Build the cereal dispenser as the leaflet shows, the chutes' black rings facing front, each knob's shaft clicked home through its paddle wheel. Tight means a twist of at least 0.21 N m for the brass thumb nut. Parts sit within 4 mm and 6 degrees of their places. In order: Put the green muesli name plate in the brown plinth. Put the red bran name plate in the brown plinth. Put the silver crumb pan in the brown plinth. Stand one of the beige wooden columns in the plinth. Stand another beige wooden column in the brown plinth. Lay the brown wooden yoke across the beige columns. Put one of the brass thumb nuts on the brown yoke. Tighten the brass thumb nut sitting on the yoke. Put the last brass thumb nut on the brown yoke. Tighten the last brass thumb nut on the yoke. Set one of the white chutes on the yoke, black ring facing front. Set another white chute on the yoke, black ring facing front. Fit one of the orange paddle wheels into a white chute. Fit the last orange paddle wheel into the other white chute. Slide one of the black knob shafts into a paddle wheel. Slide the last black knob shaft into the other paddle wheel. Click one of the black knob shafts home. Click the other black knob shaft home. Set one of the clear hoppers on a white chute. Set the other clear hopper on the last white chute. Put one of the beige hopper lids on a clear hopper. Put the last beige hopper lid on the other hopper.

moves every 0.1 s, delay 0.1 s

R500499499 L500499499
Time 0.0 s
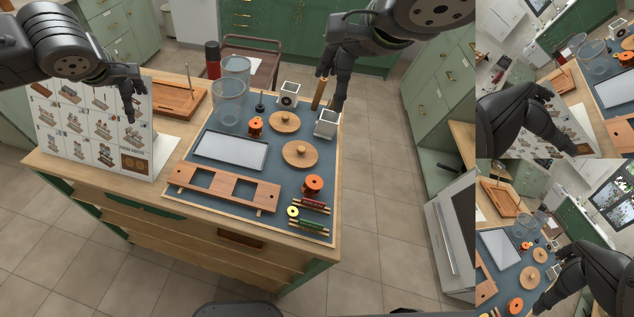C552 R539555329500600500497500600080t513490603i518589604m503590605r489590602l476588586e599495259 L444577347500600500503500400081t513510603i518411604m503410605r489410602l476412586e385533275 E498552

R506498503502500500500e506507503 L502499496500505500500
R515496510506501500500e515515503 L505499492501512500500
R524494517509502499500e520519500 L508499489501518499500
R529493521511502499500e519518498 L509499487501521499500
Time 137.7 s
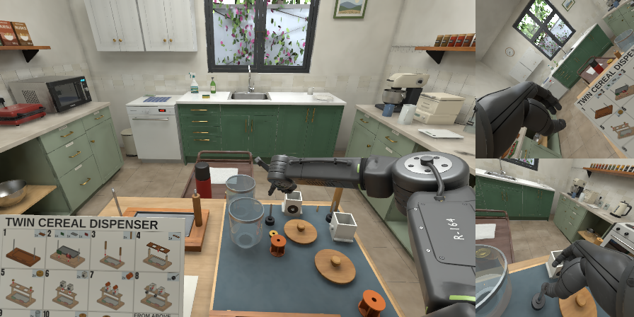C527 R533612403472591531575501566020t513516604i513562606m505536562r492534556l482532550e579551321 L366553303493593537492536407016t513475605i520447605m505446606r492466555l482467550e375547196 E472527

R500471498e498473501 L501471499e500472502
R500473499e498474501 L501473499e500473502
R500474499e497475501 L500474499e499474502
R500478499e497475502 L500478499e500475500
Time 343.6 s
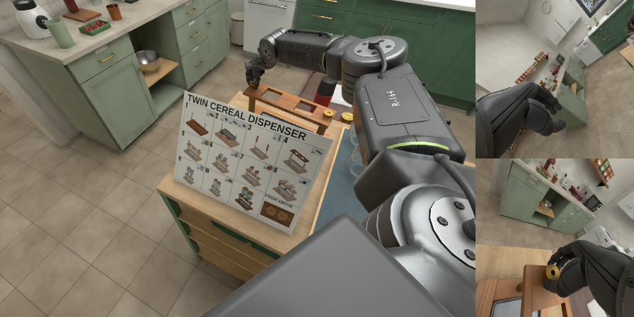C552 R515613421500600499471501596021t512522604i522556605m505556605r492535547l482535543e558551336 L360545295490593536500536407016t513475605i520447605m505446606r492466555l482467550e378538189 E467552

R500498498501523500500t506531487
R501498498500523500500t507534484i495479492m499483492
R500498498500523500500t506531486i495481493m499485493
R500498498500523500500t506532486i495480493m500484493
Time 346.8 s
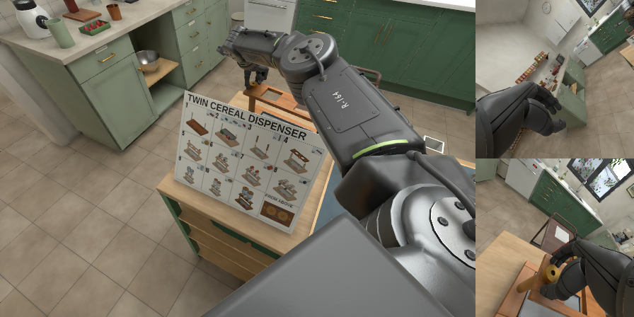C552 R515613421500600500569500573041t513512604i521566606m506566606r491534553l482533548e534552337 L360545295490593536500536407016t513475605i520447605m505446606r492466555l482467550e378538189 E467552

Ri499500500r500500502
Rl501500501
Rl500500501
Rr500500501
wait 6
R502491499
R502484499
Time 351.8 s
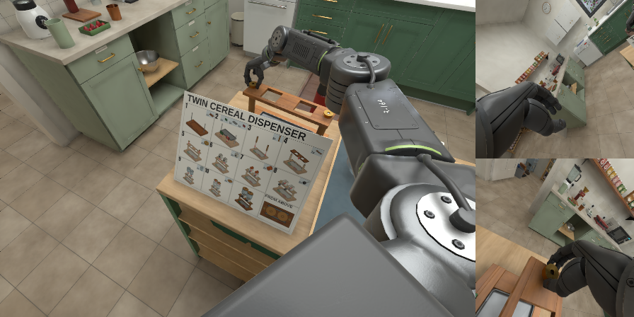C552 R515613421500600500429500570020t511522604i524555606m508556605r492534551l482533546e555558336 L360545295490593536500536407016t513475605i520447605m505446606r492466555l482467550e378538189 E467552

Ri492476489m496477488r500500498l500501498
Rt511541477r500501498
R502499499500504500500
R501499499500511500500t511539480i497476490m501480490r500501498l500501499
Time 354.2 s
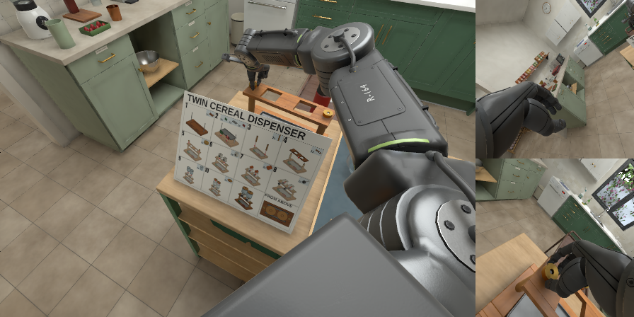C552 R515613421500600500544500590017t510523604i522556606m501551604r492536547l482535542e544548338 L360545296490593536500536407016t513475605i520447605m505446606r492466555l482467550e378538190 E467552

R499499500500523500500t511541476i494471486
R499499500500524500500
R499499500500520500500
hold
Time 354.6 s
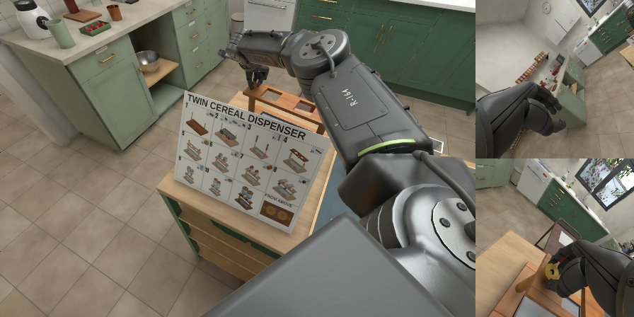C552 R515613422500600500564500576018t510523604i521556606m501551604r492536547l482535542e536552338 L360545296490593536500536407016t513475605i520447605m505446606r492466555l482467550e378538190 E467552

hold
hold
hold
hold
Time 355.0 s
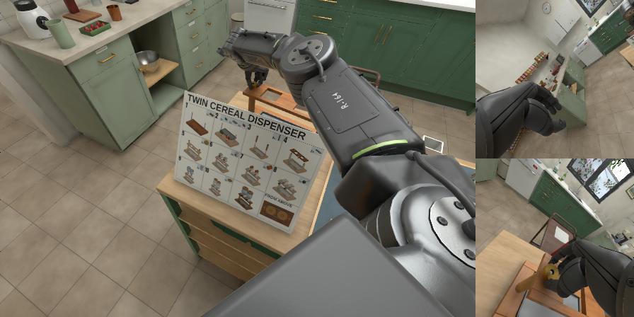C552 R515613421501600500568499573018t510523604i521556606m501551604r492536547l482535542e533553338 L360545296490593536500536407016t513475605i520447605m505446606r492466555l482467550e378538190 E467552

R501500500
hold
hold
hold
Rt510537481i496474488m503487493
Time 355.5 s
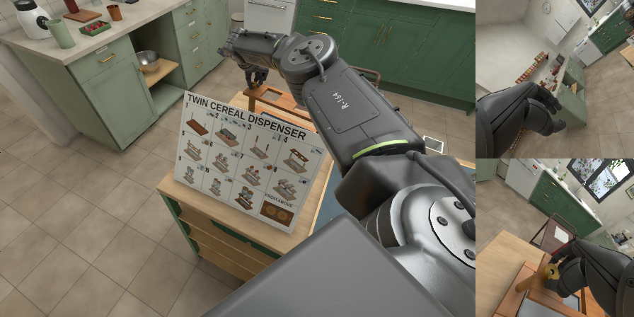C552 R515613421501600500568499573018t510523604i521557606m501551604r492536547l482535542e534552338 L360545296490593536500536407016t513475605i520447605m505446606r492466555l482467550e378538190 E467552

Rt505517495i498488497m501495498
Rt499500500i501500500m499500500
R500500500t499499500i500501500m499501500
Rt499499500i499502500m500502500
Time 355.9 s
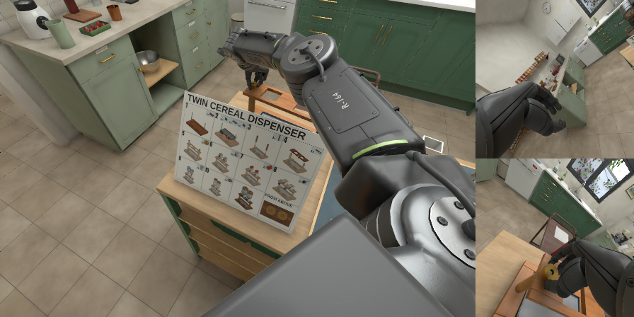C552 R515613421501600500568499573022t510520604i521558606m501552604r492536547l482535542e534552338 L360545296490593536500536407016t513475605i520447605m505446606r492466555l482467550e378538190 E467552

Ri499502500m500502500
Rt501497500i500504500m500504500
Rt502492499i500508499m500512500r500498502l500499501
Rt503491499m503514500r500498506l500498504
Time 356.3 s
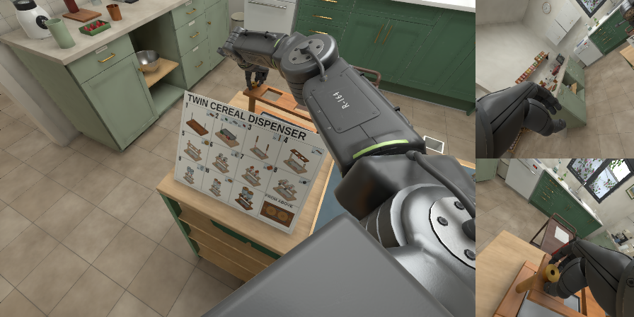C552 R515613421500600500568500573031t510516604i521563606m501558604r492535548l482535543e534552337 L360545295490593536500536407016t513475605i520447605m505446606r492466555l482467550e378538189 E467552

Rt502496500i499504499m503508500r500500504l501497504
Rm503502501r500500503l501499505
Rt500502501i500499500r500500502
hold
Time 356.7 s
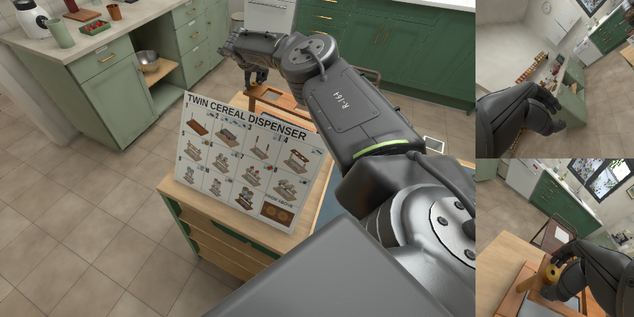C552 R515613421500600500568500573041t512512604i520566605m504566605r492534553l482533549e534552337 L360545295490593536500536407016t513475605i520447605m505446606r492466555l482467550e378538189 E467552

Rt500501500m501500500r500500502l500500502
Rm501500500
Rr500500502
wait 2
R500491499
R498482500500500501500
R498481500
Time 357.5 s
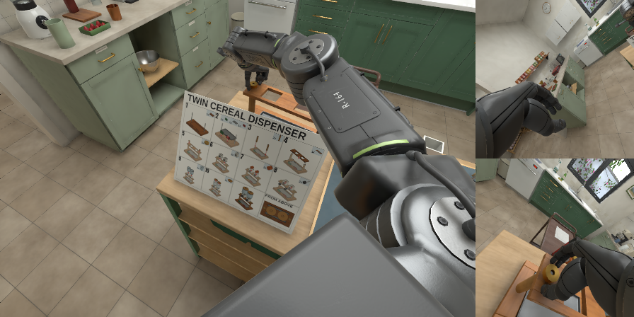C552 R515612421500600500568500573040t512513604i520565605m505566605r492534556l482533550e534551337 L360545295490593536500536407016t513475605i520447605m505446606r492466555l482467550e378538189 E467552

R499487499
R500493499500487500500
R501497499500469500500
R502499498500455500500
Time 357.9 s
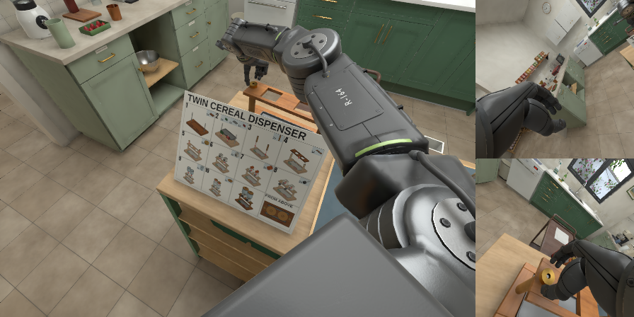C552 R514608422500600500563500578040t512513604i520565605m505566605r492534556l482533550e539549338 L361545295490593536500536407016t513475605i520447605m505446606r492466555l482467550e378538189 E467552

R502499497500448501500e552490498
R502499497500445501500
R501499498500444501500
R501499498500443501500
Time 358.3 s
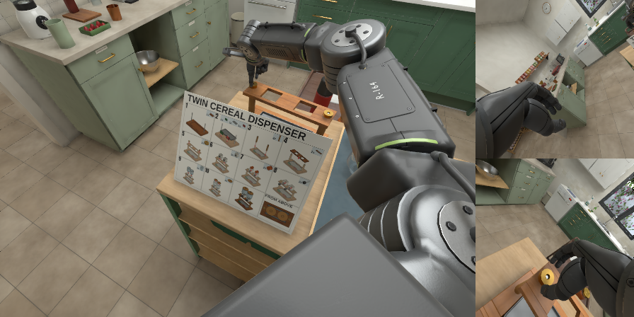C552 R514609421500600499513501599040t512513604i520565605m505566605r492534556l482533550e554547337 L360545295490593536500536407016t513475605i520447605m505446606r492466555l482467550e378539189 E467552

R501499499501444501500
R502499500502457501500
R502500500502474501500
R501503500
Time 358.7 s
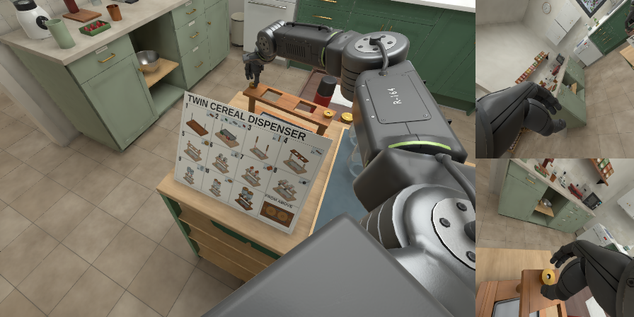C552 R514609421501600499459501591040t512513604i520565605m505566605r492534556l482533550e559551336 L360545295490593536500536407016t513475605i520447605m505446606r492466555l482467550e378539189 E467552

R501506499
R500509498
R500511498
R500509498
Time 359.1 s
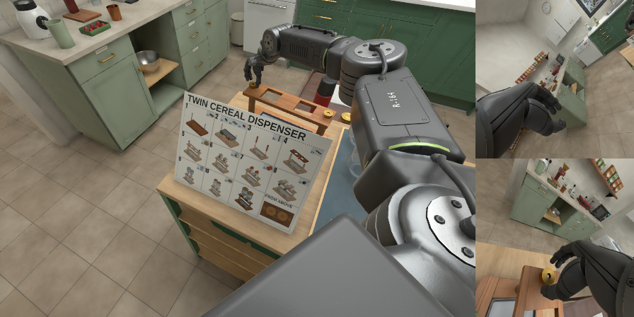C552 R514611422500600500453501588040t512513604i520565605m505566605r492534556l482533550e559553336 L360545295490593536500536407016t513475605i520447605m505446606r492466555l482467550e378539189 E467552

hold
hold
hold
hold
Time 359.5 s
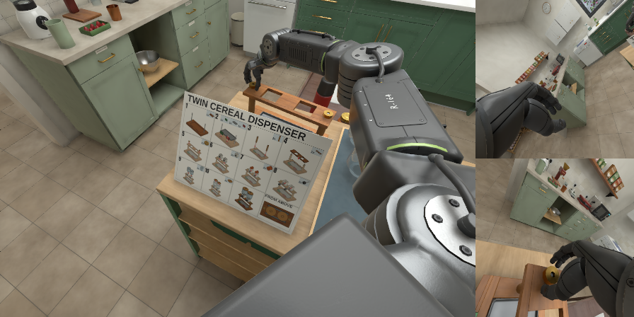C552 R514613421500600500453500588040t512513604i520565605m505566605r492534556l482533550e558554336 L360545295490593536500536407016t513475605i520447605m505446606r492466555l482467550e378539189 E467552

R501499499t500502500i500499500m500498500
Rt500505500i500495500m500495500
Rm500495500
Rt500504500i500495500m500495500
Rt500504500i500495500m500495500
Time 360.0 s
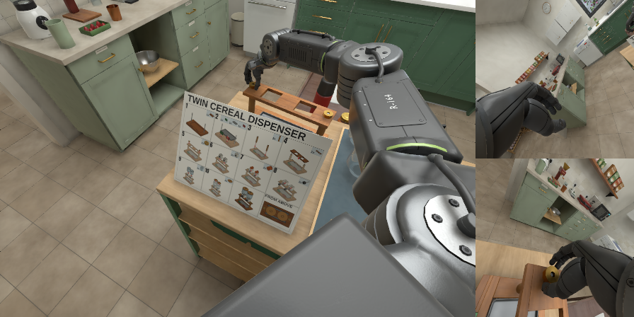C552 R514613422500600500453501588030t512517604i520560605m505560605r492534556l482533550e558554336 L360545295490593536500536407016t513475605i520447605m505446606r492466555l482467550e378539189 E467552

Rt500501500i500495500m500495500
Rt500499500i500495500m500495500
Ri500495500m500499500
Rt501514497i499495498m500494497r500500499l500500499
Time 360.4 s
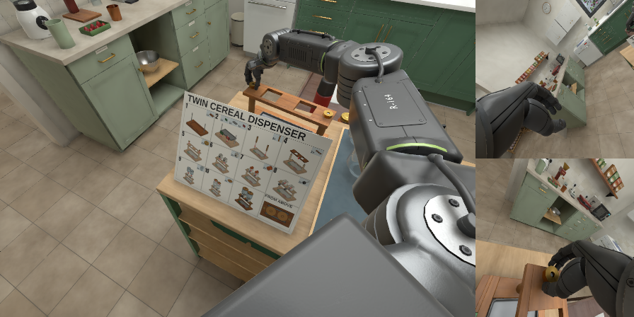C552 R514613422500600500453500588027t512517604i520555606m505557606r492534556l482533550e558554336 L360545295490593536500536407016t513475605i520447605m505446606r492466555l482467550e378539189 E467552

Rt503531489i498487495m499486493r500500497l500500498
Rt504538484i497483493m499482491l501500498
Rt503531488i498485495m499485494r500500498l501500498
Rt503531488r500500498l501500498
Ri497484494m499484493r500500498l500500498
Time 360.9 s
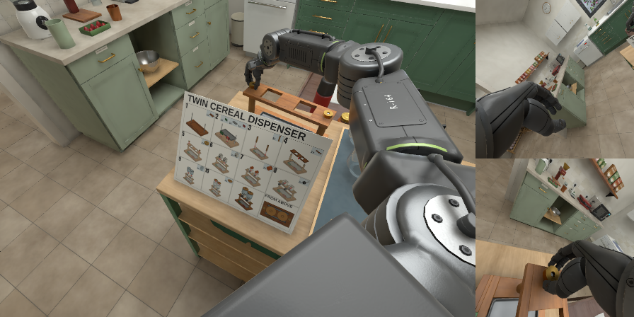C552 R514613422500600500453501588022t513520604i521554605m505555605r492534552l483533547e558554336 L360545295490593536500536407016t513475605i520447605m505446606r492466555l482467550e378539189 E467552

Rr500500498l500500498
hold
Rt504535484i497483493m501483492r499500498l500500498
Rr499500498
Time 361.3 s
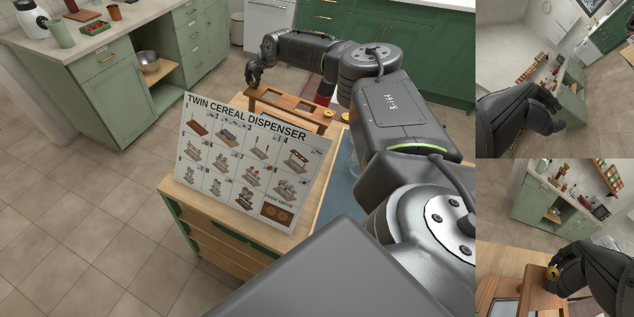C552 R514613422500600500453501588022t513520604i519554605m504555605r492534550l482533545e558554336 L360545295490593536500536407016t513475605i520447605m505446606r492466555l482467550e378539189 E467552

R501499499500504500500t503531487i498484494m500485493r500500498l500501498
R501499498500508500500t502531487r500501498
R501499498500512500500t502533486m499484493
R501499499500514500500i498483494r500501499l500501499e496492501
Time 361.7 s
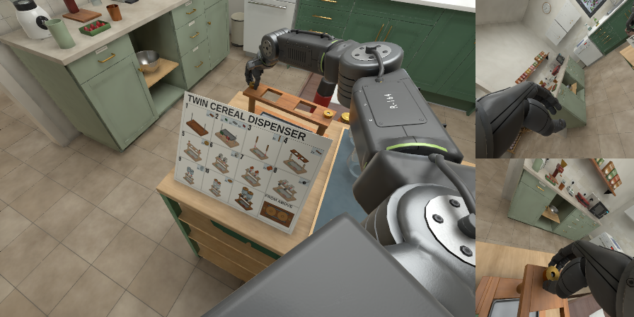C552 R514613421500600499459501591022t512520604i520554605m504555605r492535548l482534543e558553336 L360545295490593536500536407016t513475605i520447605m505446606r492466555l482467550e378539189 E467552

R501499499500515500500t503531487i498484494m501485493r500501499
R501499499501515500500
R501499499500515500500
R501499499500515500500
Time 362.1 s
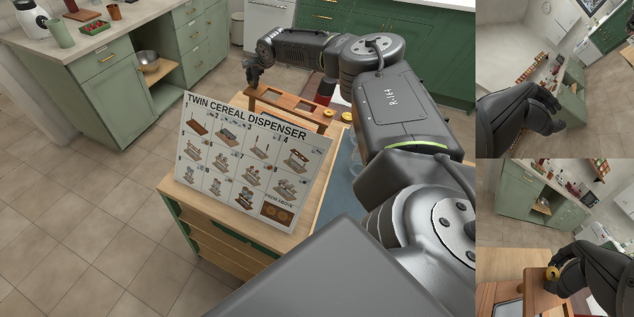C552 R514613422500600500475500597022t510520604i520554605m507556605r492535547l482535543e557550336 L360544295490593536500536407016t513475605i520447605m505446606r492466555l482467550e378538189 E467552

R501499499500515500500
R501499498500515500500t506532486m498483492r500501500
R501499498500515500500
R501499498500515500500t507534486i497484494m498482492
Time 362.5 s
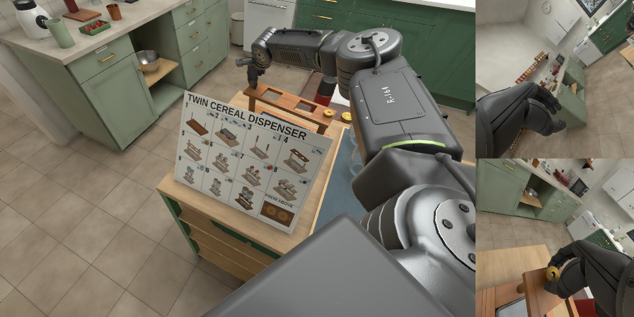C552 R514613422500600499491501600022t510521604i520554605m506556605r492536547l482535543e556549336 L360545295490593536500536407016t513475605i520447605m505446606r492466555l482467550e378538189 E467552

R501499499500515500500
R501499498500515500500t507535484i497483493m498481491
R501499498500515500500t507536484i497482493
R501499498500515500500
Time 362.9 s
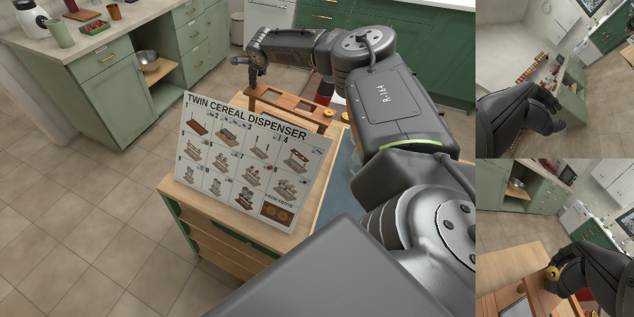C552 R514613421500600499507501600021t511521604i520554605m503555605r492536547l482535543e553548337 L360545295490593536500536407016t513475605i520447605m505446606r492466555l482467550e378538189 E467552

R501499498500515500500t506536483
R501499498500515500500t504530487i498484494m502485493e482498503
R501499498500515500500
R501499498500515500500t504534485i498482493m501482492
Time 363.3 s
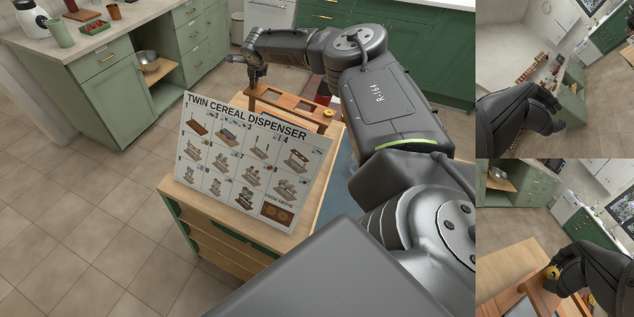C552 R514613421499600499524501597022t513521604i520555605m504555605r492536547l482535543e550547337 L360544295490593536500536407016t513475605i520447605m505446606r492466555l482467550e378538189 E467552

R500499498500515500500t504538481i497479491m500480490
R500499498500515500500
R501499498500515500500
R501499497500515500500t505541478i500477490m498478489
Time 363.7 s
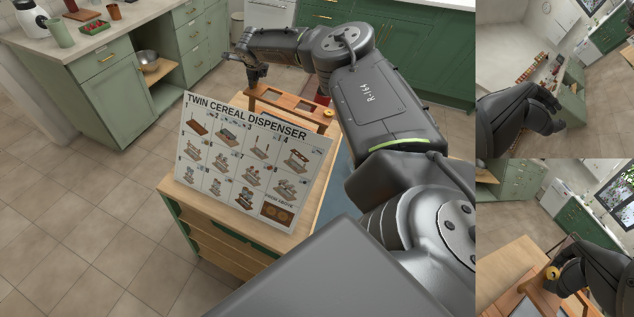C552 R514613422499600500540501592022t512521604i516555605m506555605r492536547l482535543e545548337 L361545295490593536500536407016t513475605i520447605m505446606r492466555l482467550e378538189 E467552

R501499497500515500500
R500499497500515500500i497479491
R499499498500515500500t509540479i491487495m494477488
R500499498500515500500t512539480
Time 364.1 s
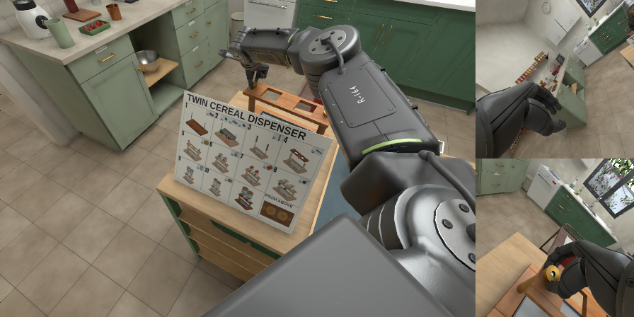C552 R514613421499600500554501584018t506522603i526549604m510557605r492536547l482535543e540549337 L360544295490593536500536407016t513475605i520447605m505446606r492466555l482467550e378538189 E467552

R501499498500515500500t515540478i491486494m494475487
R501499497500515500500i493484492m495474486
R501499497500511500500i494482491
R501499497500507500500i496479490m500477488
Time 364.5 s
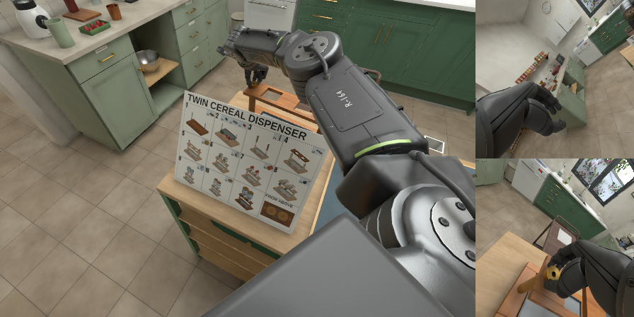C552 R514613422499600500567500574020t514522604i519555605m503555605r492536547l482535543e534552337 L361544295490593536500536407016t513475605i520447605m505446606r492466555l482467550e378538189 E467552

hold
Rt501540478i501476489m501480489
hold
Rt497539479
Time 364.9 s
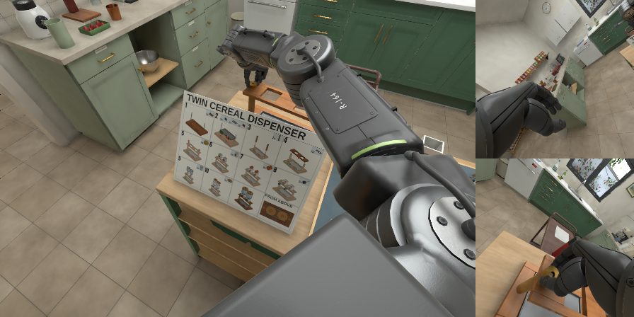C552 R514613422500600500569500572018t521523604i514556605m501553604r492536547l482535543e532553337 L360544295490593536500536407016t513475605i520447605m505446606r492466555l482467550e378538189 E467552

Rt499533485i503476490m503484492
Rt497515495i503489497m502492497
Rt500499500i499500500m501500500
Rt499499500i498501500m499501500
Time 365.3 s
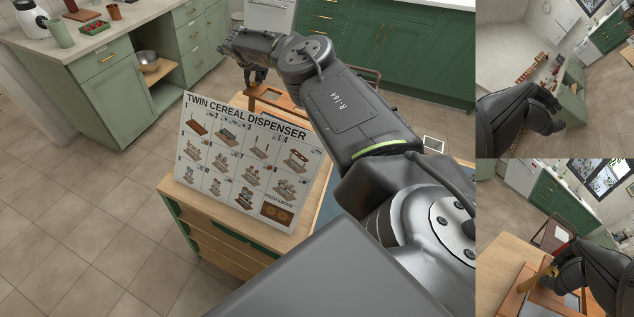C552 R514613422500600500569500572021t522522604i515557605m501554605r492536547l482535543e532553337 L360544295490593536500536407016t513475605i520447605m505446606r492466555l482467550e378538189 E467552

Rt499499500i499501500m500501500
Rt499498500i499501500m500501500
R500499498t499495500i499503500m500503500
Rt496491501i501510500m502509500r500499501l501498502
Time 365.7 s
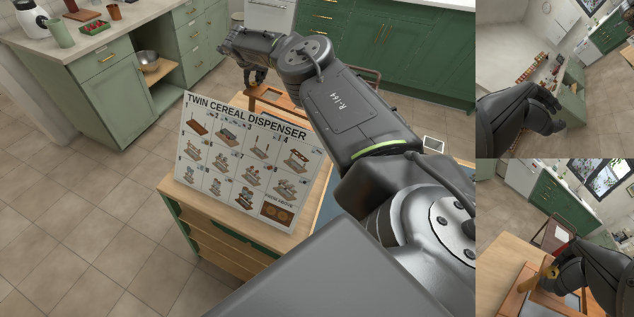C552 R514613422500600500569500572027t521519604i514560605m501557605r492536547l482535543e532553337 L360545295490593536500536407016t513475605i520447605m505446606r492466555l482467550e378538189 E467552

Rt494493501i504510500m502511500r500498505l500499504
Rt494496500i505505500m504507500r500499504
Rt496499500i504499500m503502500r500499502l500500502
Ri502497500m502499500r500499504l500500503
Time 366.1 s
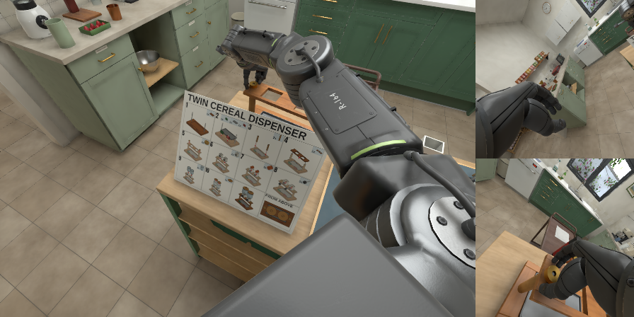C552 R514613422500600500569500572042t514513604i518568605m505567605r492535551l482533546e532553337 L360545295490593536500536407016t513475605i520447605m505446606r492466555l482467550e378538189 E467552

Rt498500500i501497500r500499504
hold
Rl501499502
Rr500500501
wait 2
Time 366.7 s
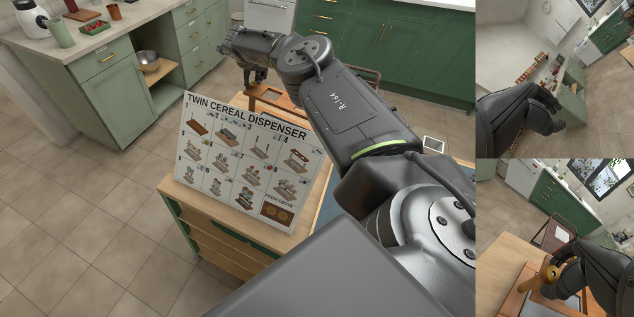C552 R514613422500600500569500572040t513513604i519565605m505566605r492533555l482532550e532553337 L360545295490593536500536407016t513475605i520447605m505446606r492466555l482467550e378538189 E467552

R502493498
R503485497500500499500
R503484497
R503489497500499500500
R502495498500485500500
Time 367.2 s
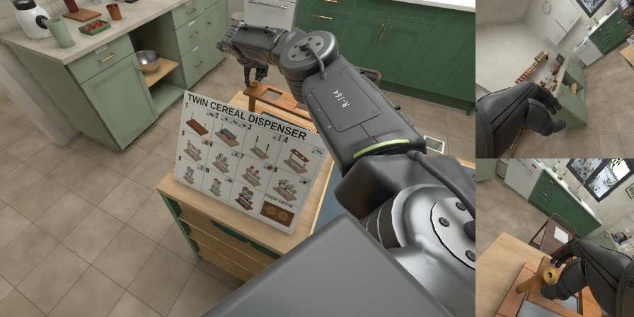C552 R515609421500600500569500572040t513513604i519565605m505566605r492533556l482532550e534550337 L361545295490593536500536407016t513475605i520447605m505446606r492466555l482467550e378538189 E467552

R502498499500468500500e538485501
R502499498500453500500
R502499497500445501500
R502499497500442501500
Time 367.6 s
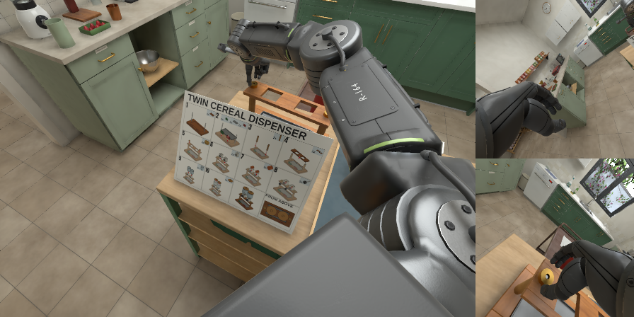C552 R515609421501600500541500591040t513513604i519565605m505566605r492533556l482532550e548546337 L361545295490593536500536407016t513475605i520447605m505446606r492466555l482467550e378538189 E467552

R501499498500441501500
R501498499501441501500
R501498499501441501500
R501498500501441501500
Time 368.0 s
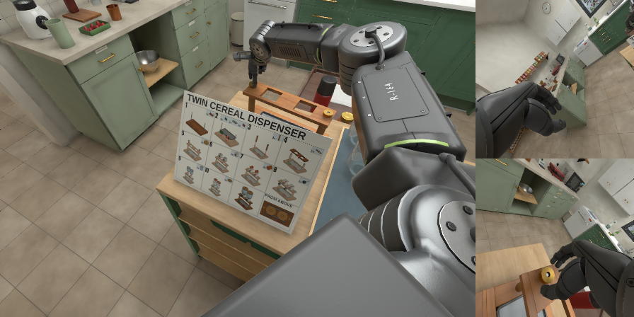C552 R514609421501600498478502597040t513513604i519565605m505566605r492533556l482532550e559549336 L360544295490593536500536407016t513475605i520447605m505446606r492466555l482467550e378538190 E467552

R502498501501442501500
R501500500502455502500
R500502498
R500505497
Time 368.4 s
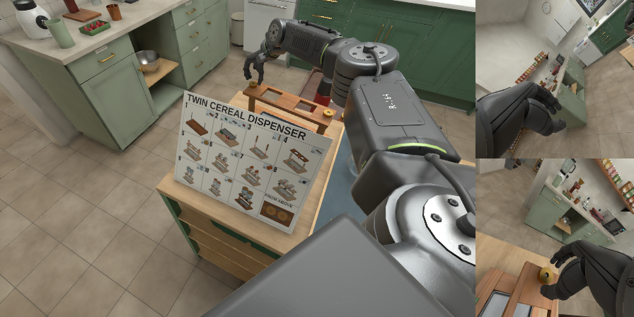C552 R515609421501600499429501570040t513513604i519565605m505566605r492533556l482532550e554556336 L360544295490593536500536407016t513475605i520447605m505446606r492466555l482467550e378538189 E467552

R501506497
R501509497
R501511498
R501509499
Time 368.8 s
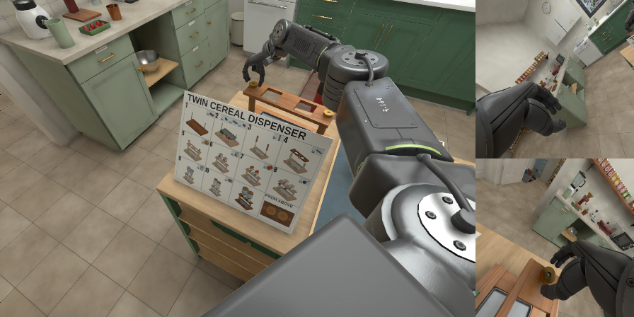C552 R515611421500600500424500565040t513513604i519565605m505566605r492533556l482532550e553558337 L360544295490593536500536407016t513475605i520447605m505446606r492466555l482467550e378538189 E467552

hold
R500502498
hold
hold
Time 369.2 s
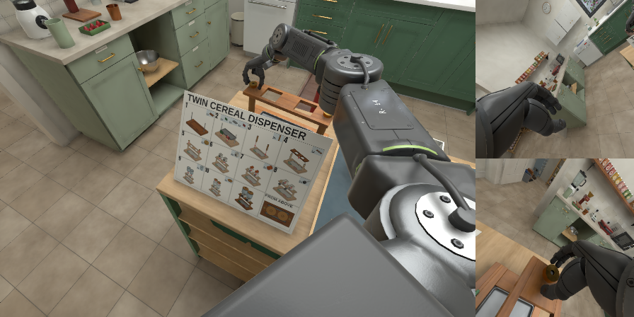C552 R515613421500600500424500565040t513513604i519565605m505566605r492533556l482532550e552559336 L360545295490593536500536407016t513475605i520447605m505446606r492466555l482467550e378538189 E467552

hold
Rt500504500i500495500m500495500
Rt500505500
Rt500505500i500495500m500495500
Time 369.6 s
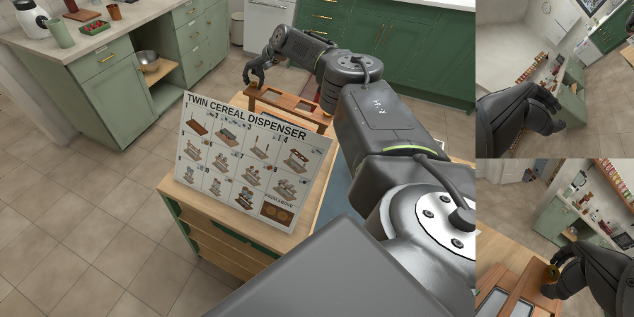C552 R515613421500600500424500565034t513516604i519562605m505562605r492533556l482532550e552559336 L360544295490593536500536407016t513475605i520447605m505446606r492466555l482467550e378538189 E467552

Rt500504500i500495500m500495500
Rt500504500i500495500m500495500
Rt500504500i500497500m500495500
Rt500500499m500499500
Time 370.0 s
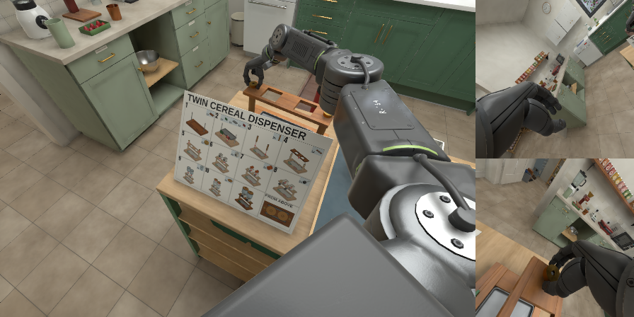C552 R515613421500600500424500565026t513519604i520558606m505558606r492533556l482532550e552559336 L360545295490593536500536407016t513475605i520447605m505446606r492466555l482467550e378538189 E467552

Rt501514496i499492498m500493497r500500499l500501499
Rt503531488i498484494m499485493r500500498l500500498
Rt506542478i497476490m499478489r500500497
Rl501500498
Rt506541478r500500498l501500498
Ri501475490r500500498
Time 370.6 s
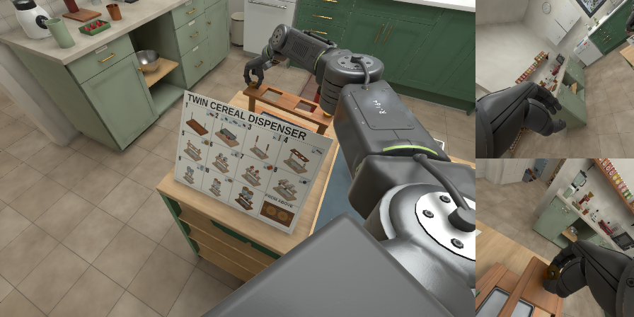C552 R515613421500600500424500565021t515522604i515557605m503555605r492533553l483533548e552559336 L360545295490593536500536407016t513475605i520447605m505446606r492466555l482467550e378538189 E467552

Rt502541477r500500498l500500498
hold
Rt501540477i495478490r500500498l500500498
hold
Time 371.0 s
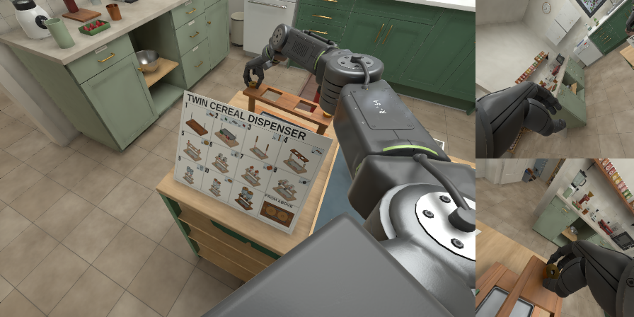C552 R515613421500600500424500565019t513523604i524555605m503555605r492533551l483533546e552559336 L360544295490593536500536407016t513475605i520447605m505446606r492466555l482467550e378538189 E467552

hold
Rt507536482i491484494m501482491r499501498l500501499
R500497498t508529488i491488496m501485494
Rt509529488i492486495m500484493l500501499
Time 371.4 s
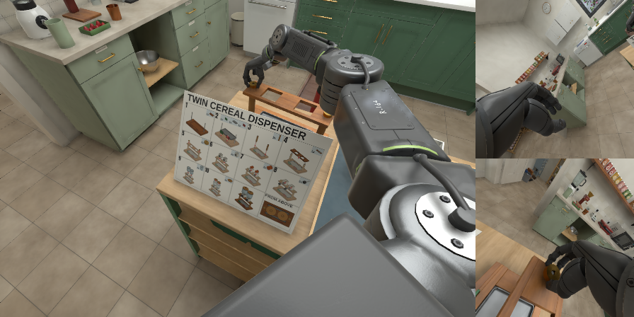C552 R515613421500600500424500565020t508523603i524554605m506557605r492534548l482533544e552559336 L360544295490593536500536407016t513475605i520447605m505446606r492466555l482467550e378538189 E467552

Rr500501499l500501499
hold
hold
hold
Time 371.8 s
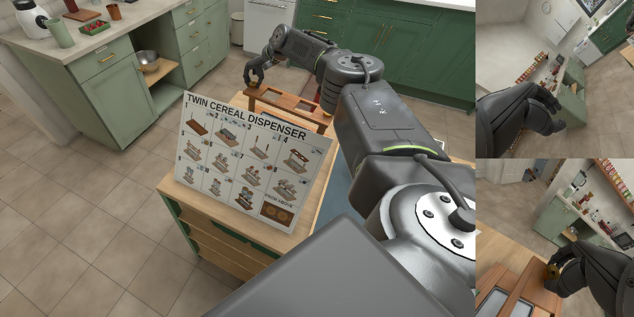C552 R515613421500600500424500565021t511522604i522556605m505556605r492535547l482534543e552559336 L360544295490593536500536407016t513475605i520447605m505446606r492466555l482467550e378538189 E467552

R500498498500507500500t507531487m499485494r500501500l500501500
R500498498500514500500e511492499
R500498497500519500500
R500498497500521500500t506533485i496481493m501485493
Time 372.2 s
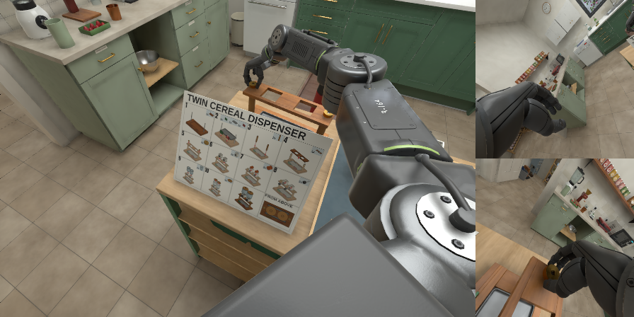C552 R515613421500600500430500571021t514522604i521556605m504555605r492535547l482535543e555557336 L360544295490593536500536407016t513475605i520447605m505446606r492466555l482467550e378538189 E467552

R500498497500522501500t505533485
R500498497500522501500
R500498497500522500500t505536482i496479491m500484492
R499498497500522500500t506540479i495476490m500482491e498485501
